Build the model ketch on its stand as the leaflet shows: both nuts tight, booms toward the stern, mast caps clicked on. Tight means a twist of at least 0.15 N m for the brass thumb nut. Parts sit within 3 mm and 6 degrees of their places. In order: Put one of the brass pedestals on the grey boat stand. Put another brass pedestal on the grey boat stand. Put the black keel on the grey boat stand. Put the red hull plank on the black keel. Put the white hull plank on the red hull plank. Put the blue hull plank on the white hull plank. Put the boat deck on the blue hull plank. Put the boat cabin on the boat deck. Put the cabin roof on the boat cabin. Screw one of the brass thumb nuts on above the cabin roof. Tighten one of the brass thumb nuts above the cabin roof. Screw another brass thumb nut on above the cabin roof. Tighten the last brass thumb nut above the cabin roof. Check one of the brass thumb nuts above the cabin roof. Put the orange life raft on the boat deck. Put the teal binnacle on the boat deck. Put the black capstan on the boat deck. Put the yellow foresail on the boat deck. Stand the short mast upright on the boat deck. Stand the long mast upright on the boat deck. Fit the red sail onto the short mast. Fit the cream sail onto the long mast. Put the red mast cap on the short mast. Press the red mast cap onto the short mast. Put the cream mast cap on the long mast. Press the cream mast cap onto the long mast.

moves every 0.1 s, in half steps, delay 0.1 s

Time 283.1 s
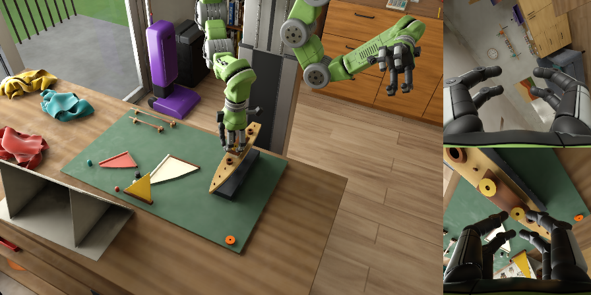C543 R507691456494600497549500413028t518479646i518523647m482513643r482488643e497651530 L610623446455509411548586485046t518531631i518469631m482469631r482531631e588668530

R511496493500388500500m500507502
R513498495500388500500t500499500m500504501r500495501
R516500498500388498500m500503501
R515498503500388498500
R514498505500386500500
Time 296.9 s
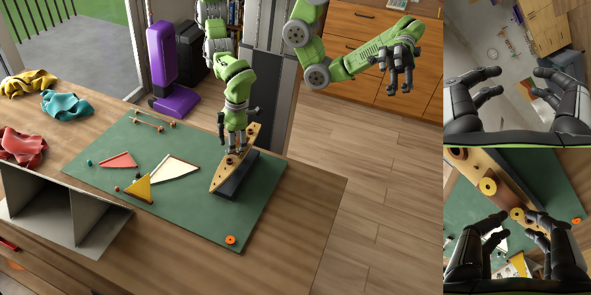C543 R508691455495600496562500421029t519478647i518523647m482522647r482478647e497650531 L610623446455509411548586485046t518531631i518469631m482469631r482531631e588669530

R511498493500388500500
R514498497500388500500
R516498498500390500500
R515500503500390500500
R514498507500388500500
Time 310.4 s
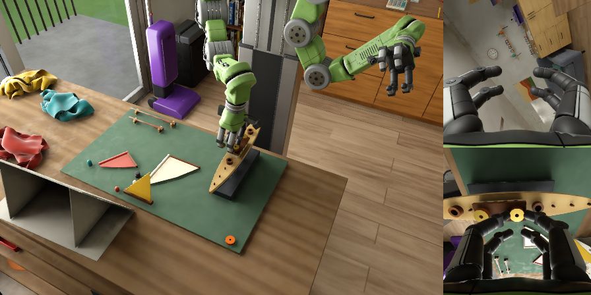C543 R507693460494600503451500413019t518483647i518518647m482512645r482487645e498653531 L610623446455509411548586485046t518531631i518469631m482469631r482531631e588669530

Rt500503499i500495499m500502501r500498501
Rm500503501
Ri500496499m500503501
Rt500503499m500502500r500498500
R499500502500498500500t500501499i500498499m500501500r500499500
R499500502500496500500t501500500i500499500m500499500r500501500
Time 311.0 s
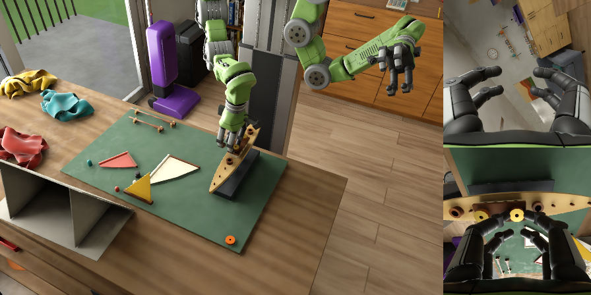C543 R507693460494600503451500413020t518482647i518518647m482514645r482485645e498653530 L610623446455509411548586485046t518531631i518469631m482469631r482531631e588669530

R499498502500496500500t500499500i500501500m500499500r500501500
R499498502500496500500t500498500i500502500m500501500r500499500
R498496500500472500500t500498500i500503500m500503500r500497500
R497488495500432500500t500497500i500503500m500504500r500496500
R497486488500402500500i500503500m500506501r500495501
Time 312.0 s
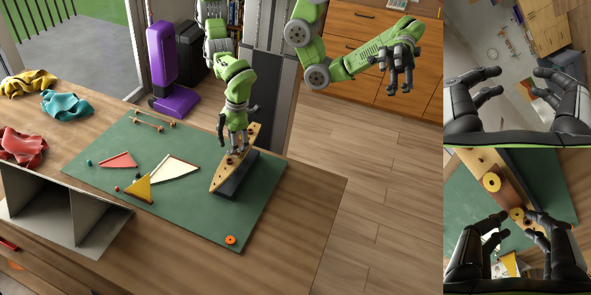C543 R508691455495600496565500424029t519478647i518523647m482521646r482479646e497650531 L610623446455509411548586485046t518531631i518469631m482469631r482531631e588669530

R513498495500386498500r500499500
R514498499500386500500
R515498503500388500500
R515500504500388500500
R515500509498386500500
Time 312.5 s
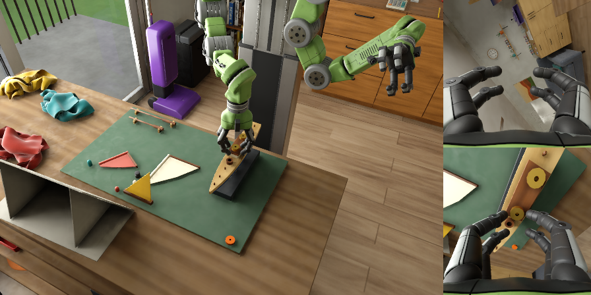C543 R512691454502600494598499521029t519478647i518523647m482522646r482478646e497648531 L610623446455509411548586485046t518531631i518469631m482469631r482531631e588669530

R513498511498386500500
R510498514500386500500
R506498517500386500500
R504498517500386500500
R502498518500386500500
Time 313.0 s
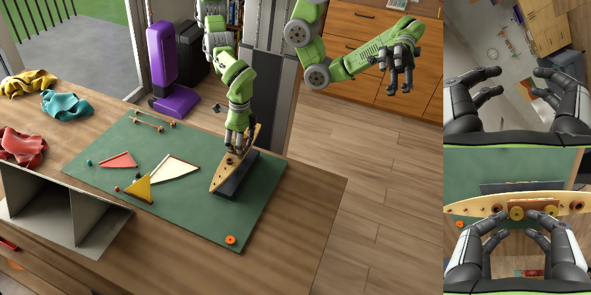C543 R515691456507600498527500596029t519478647i518523647m482522646r482478646e497644532 L610623446455509411548586485046t518531631i518469631m482469631r482531631e588669530

R498498519500386500500
R494498518500386500500
R490502517500386500500
R487508515500386500500
R490510511500412500500
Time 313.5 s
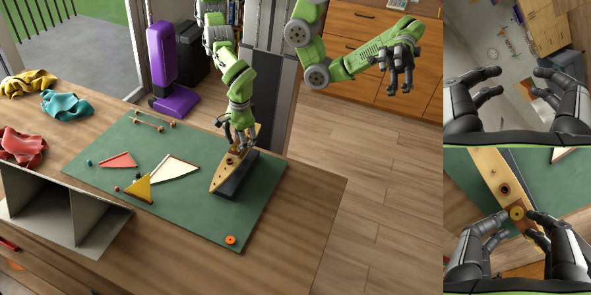C543 R514692461504600505421500561029t519478647i518523647m482522646r482478646e497639533 L610623446455509411548586485046t518531631i518469631m482469631r482531631e588669530

R495506505500458500500
hold
R499498502
R499498504500500500500
hold
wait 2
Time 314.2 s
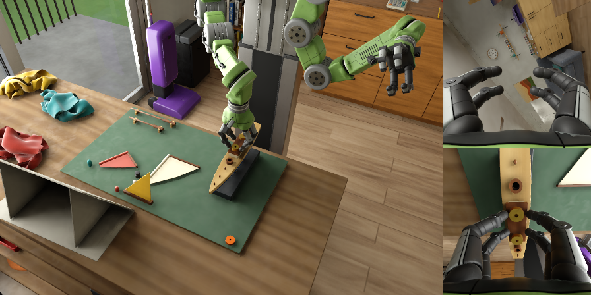C543 R513693462503600506411500545029t519478647i518523647m482522646r482478646e497638533 L610623446455509411548586485046t518531631i518469631m482469631r482531631e588669530

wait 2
Rt500505500i500494499m500496500r500505500
R498498500
Rt500501500i500498500m500499500r500501500
R500498502500508500500t500505498i500492498m500492498r500508498
R504500499500546500500t500510496i500486495m500487495r500513495
R509500494500588500500t500512495i500483493m500484493r500516493
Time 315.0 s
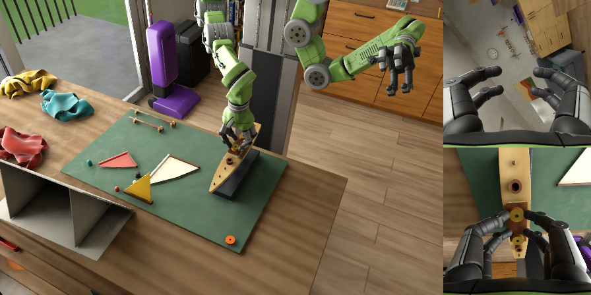C543 R514693461504600506419500558019t518482646i518517646m482513644r482487645e497639533 L610623446455509411548586485046t518531631i518469631m482469631r482531631e588669530

R510498491498608500500t500510496i500485494m500491496r500509496
R508498490498602500500t500510497i500486495m500497500r500503499
R502498493500564500500i500487496m500499501r500501501
R500498500500522500500t500508498i500488497m500500501r500500501
R499498502500504500500t500506498i500491497m500502501r500498501
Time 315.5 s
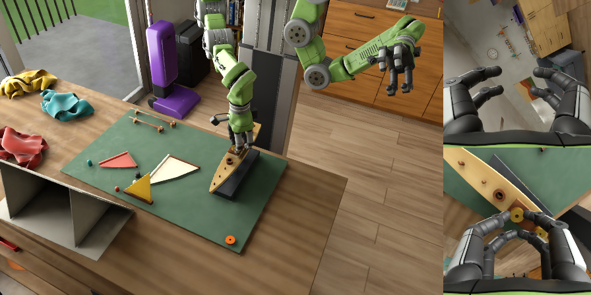C543 R515693459506600502474499597018t518483646i518517646m482507643r482493643e497643532 L610623446455510411548586485046t518531631i518469631m482469631r482531631e588669530

Rt500505499i500493498m500504502r500496502
Rt500503499i500495498m500506502r500495502
R500498500500514500500t500502499i500497499m500506502r500494502
R501498496500554500500m500505501r500495501
R500498490498586500500t500502499i500498499m500504501r500496501
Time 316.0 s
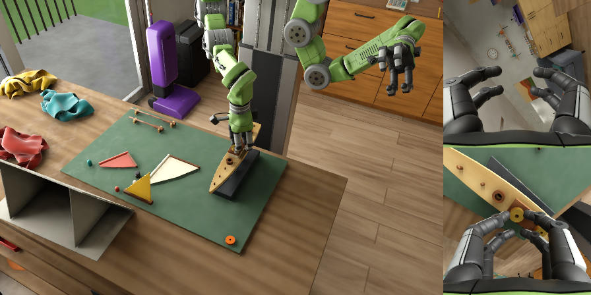C543 R515693458506600501492499600020t518482647i518518647m482514645r482486645e497644532 L610623446455509411548586485046t518531631i518469631m482469631r482531631e588669530

R497500488498596500500i500497499m500502500r500498500
R495498489500598500500t500504499i500493498m500498499r500502499
R492498492500598498500t500506498i500490497m500494498r500506498
R492498494498582499500t500508498i500488496m500492498r500508498
R495498497500546500500t500507498i500489497m500495499r500505499
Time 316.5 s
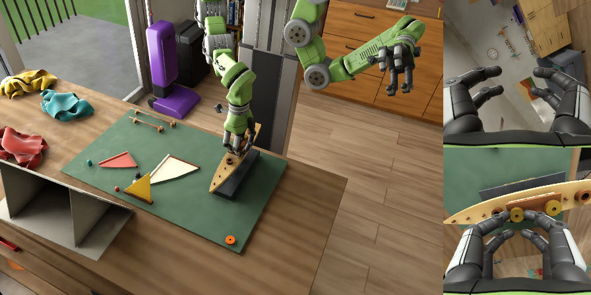C543 R514693454505600495571500570019t518483646i518518646m482511644r482490644e497648532 L610623446455509411548586485046t518531631i518469631m482469631r482531631e589669530

Rt500505498i500492497m500499500r500501500
Rt500504499i499494498m500503501r500496501
Rt501503499i499495499m500505502r500495502
Rt501506498i499491497m500501500r500499500
Rt500512496i499482493m500490496r500510496
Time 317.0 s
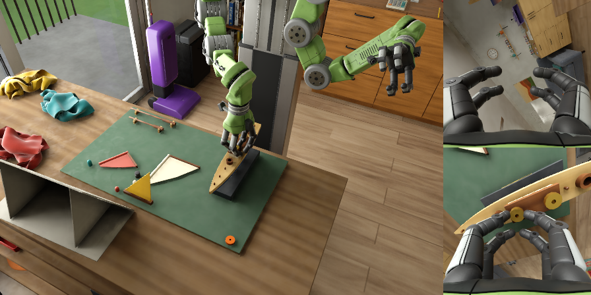C543 R514693454505600496576499566019t519482647i518518647m482512645r482488645e497648531 L610623446455509411548586485046t518531631i518469631m482469631r482531631e589669530

Rt500519492i499473487m500480490r500520490
Ri499472487r500518491
R497498503498516500500t500519492i499473488m500486493r500514493
R492498500498558500500t500517493i499475489m500489495r500511495
R487498497500592500500t500516494i499477491m500490496r500510496
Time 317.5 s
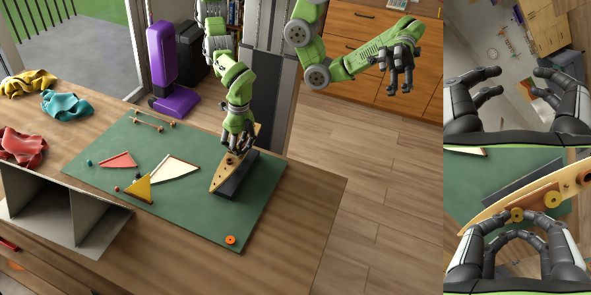C543 R513693454503600494587500550017t518484647i518517646m482506642r482495642e497649531 L610623446455509411548586485046t518531631i518469631m482469631r482531631e589669530

R485498497500604500500t500515494i499478491m500491496r500509496
R486498501500590500500i499479491m500492496r500508496
R492498502500548500500t500513495i499480492m500494497r500506497
R499498502500514500500t500512496i499482493m500495498r500505498
R499498502
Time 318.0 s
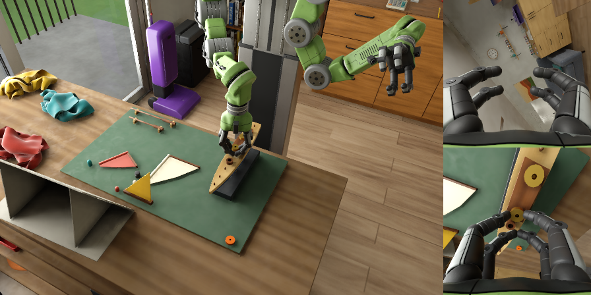C543 R511693453500600494600500491018t518483647i518517647m482506643r482494643e497651531 L610623446455509411548586485046t518531631i518469631m482469631r482531631e588669530

Rt500511496i499483494m500496499r500504499
Ri499485495m500497499r500503499
Rt500510496i499486495m500498499r500502499
Rt500509496i499486495m500499499
R499500502500512500500t500508497i499488496m500500499r500500499
R495500503500540500500i499488496
R491498504500564500500t500510496i499485494m500497499r500502499
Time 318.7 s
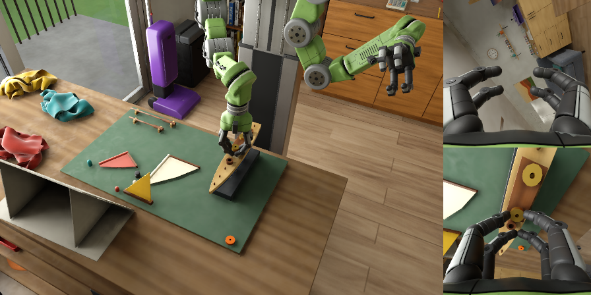C543 R510693453499600494598500478018t518483647i518517647m482507643r482493643e497651531 L610623446455509411548586485046t518531631i518469631m482469631r482531631e588669530

R489498507498572500500t500512495i499482493m500495498r500505498
R491500506498562500500t500513495i499481493m500493498r500507498
R495500505500534500500i499481493m500494498
R497498503t500512495i499483493m500496498r500504498
Rt500510497i499485495m500498499r500502499
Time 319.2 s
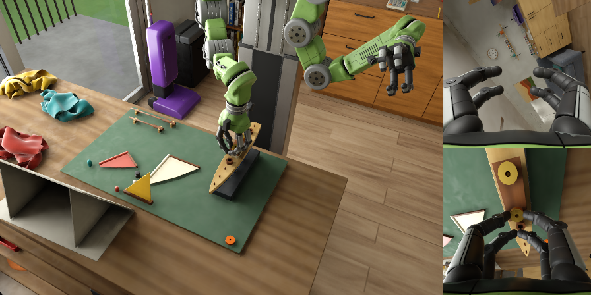C543 R509693454496600495580500440018t518483647i518517647m482506643r482494643e497652531 L610623446455509411548586485046t518531631i518469631m482469631r482531631e588669530

Rt500509497i499486495m500499499r500501499
R497498503500512500500t500510496i499485494m500497499r500503499
R494500508500540500500i499485495m500497499r500503499
R492500510498564500500
R492498510498572500500
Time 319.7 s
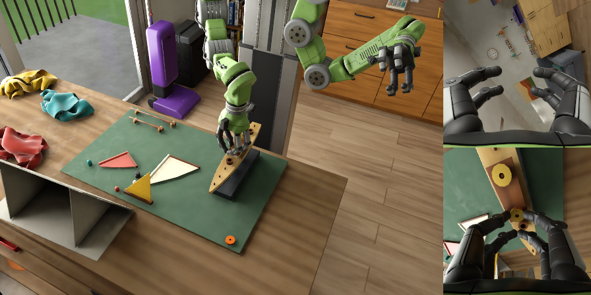C543 R508693455495600496561500420018t518483647i518517647m482507643r482494643e497652531 L610623446455509411548586485046t518531631i518469631m482469631r482531631e588669530

R494498510500562500500
R496500507500534500500i499485495
Ri499485495
Ri499485495
Ri499485495
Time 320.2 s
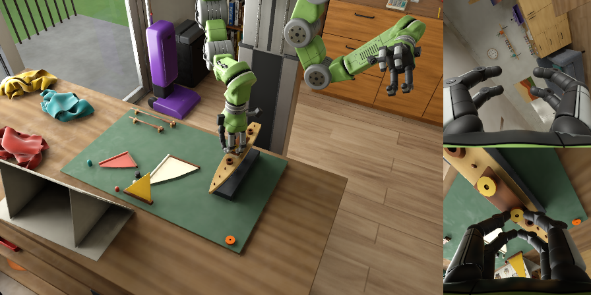C543 R507693456494600497536500407018t518483647i518517647m482507643r482494643e497653531 L610623446455509411548586485046t518531631i518469631m482469631r482531631e588669530

Rt500506498i499491497m500498499r500502499
R499500502500498500500t500501500i500498500m500499500r500501500
R498500500500496500500t500499500i500501500m500501500r500499500
R498500500500496500500t500499500i500501500m500502500r500498500
R500498500500482500500t500498500i500502500m500502500r500498500
R503496497500446500500t500498500i500503500m500503500r500497500
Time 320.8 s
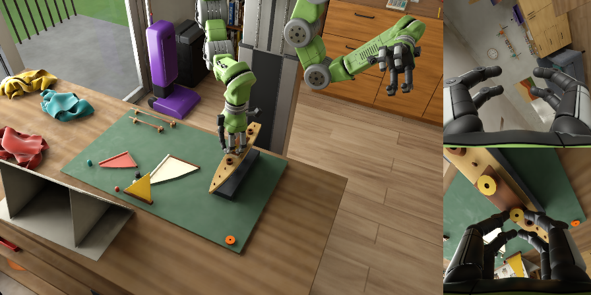C543 R507693456494600497542500409022t518481647i518519647m482508643r482492643e497653530 L610623446455509411548586485046t518531631i518469631m482469631r482531631e588669530

R507494494500416500500t500495499i500506499m500509501r500491501
R511494493500402500500t500497499i500504499m500511502r500489502
R511496495500398500500i500501500m500510503r500490503
R514498497500396500500
R514498499500398500500m500503501r500496501
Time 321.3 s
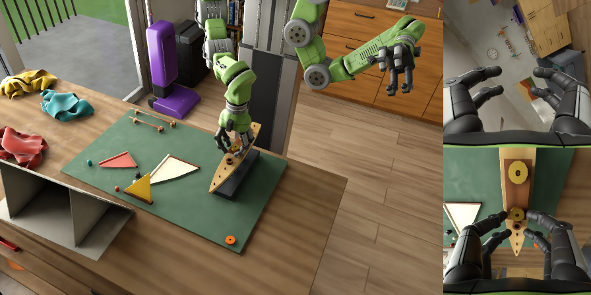C543 R510692453499600494597500476030t518477646i518523647m482520646r482480646e497651530 L610623446455509411548586485046t518531631i518469631m482469631r482531631e588669530

R513498503500398500500m500502500e499484504 Le500502500
R512500505500396498500
R512502507500396498500m500501500
R511504510500414500500
R506502507500452500500
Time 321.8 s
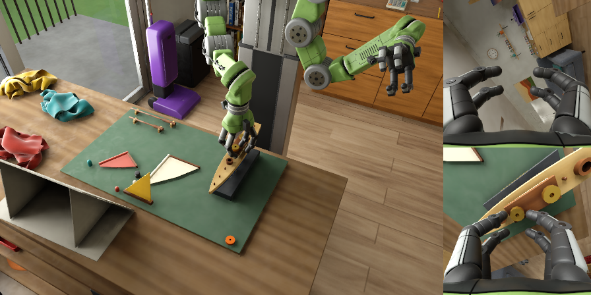C543 R514693454505600496575499567029t518477646i518523647m482522646r482478646e497648531 L610623446455509411548586485046t518531631i518469631m482469631r482531631e589669530

hold
hold
hold
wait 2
R499500504498500500500t500504500i500495500m500496500r500505500
hold
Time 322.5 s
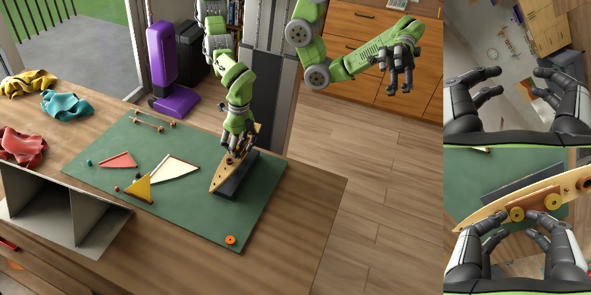C543 R514693454505600496573499568029t518477646i518522647m482522646r482478646e497648532 L610623446455509411548586485046t518531631i518469631m482469631r482531631e589669530

Rt500504500i500495500m500496500r500505500
Rt500504500i500494500m500496500r500505500
Rt500499500i500499500m500496500
R499500502498506500500t500510497i500484494m500487495r500513495
R496502499498530500500t500520491i500470485m500474487r500526486
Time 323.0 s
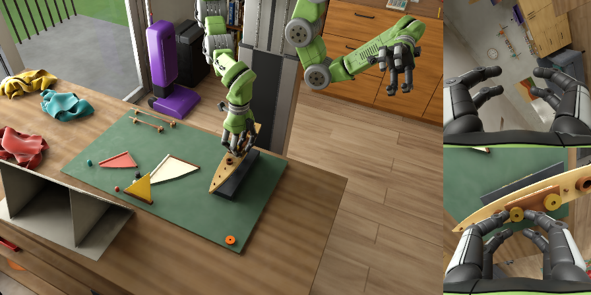C543 R514693454505600495573500568022t518481647i518519647m482515646r482486646e497648532 L610623446455509411548586485046t518531631i518469631m482469631r482531631e589669530

R493500498500554500500t500527487i500463478m500469481r500532480
R491498498500566500500t500524488i500466481m500479487r500521487
R489498498500564500500t501521491i500471486m500483492r500517492
R494498499500540500500t501520491m500484492r500516492
Rm500483492r500517491
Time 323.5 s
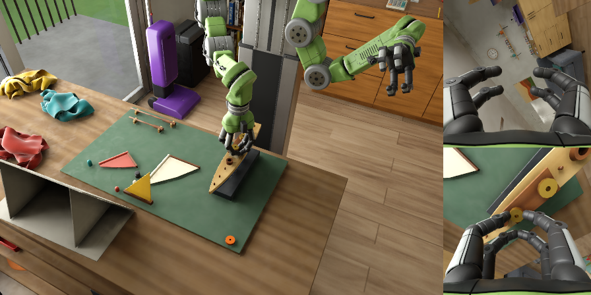C543 R512693453502600494597500525017t518483646i518516646m482506642r482495642e497649531 L610623446455510411548586485046t518531631i518469631m482469631r482531631e589669530

R499498502498502500500m500484491r500516491
Rt500519492i500472487m500484492
Ri500473487m500485492r500515492
R499498502500504500500
R497498503500520500500t501518492i500474488m500486493r500514493
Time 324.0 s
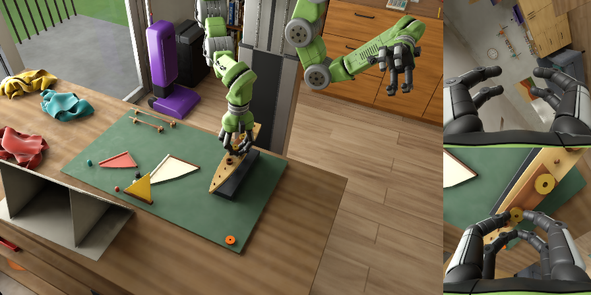C543 R512693453501600493598500522017t518483646i518516646m482506642r482495642e497650531 L610623446455509411548586485046t518531631i518469631m482469631r482531631e589669530

R494498501500536500500
R492498502500544500500t501517493i500475489m500487494r500513494
R492498502500544500500r500513493
R495498503500528500500
hold
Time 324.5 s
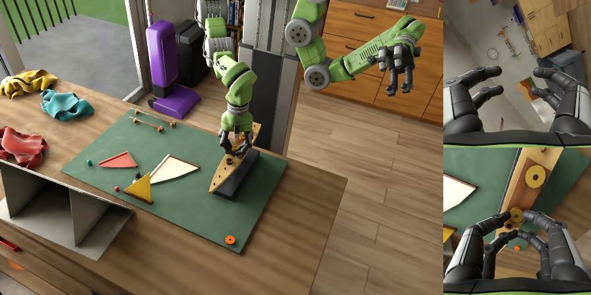C543 R511693453499600493599501489017t518483646i518516646m482506643r482495643e498650531 L610623446455509411548586485046t518531631i518469631m482469631r482531631e589669530

Rt500516493i500476490m500488494r500512494
hold
Ri500477490m500489494r500511494
R499500502500508500500
R495500503500528500500m500489495
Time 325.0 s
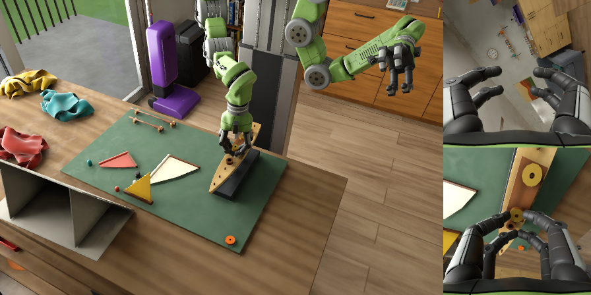C543 R511693453499600493599500487017t518483646i518516646m482506643r482495643e498650531 L610623446455509411548586485046t518531631i518469631m482469631r482531631e589669530

R493498504500546500500
R491498506498554500500
R493498506498550500500
R495498505500528500500
hold
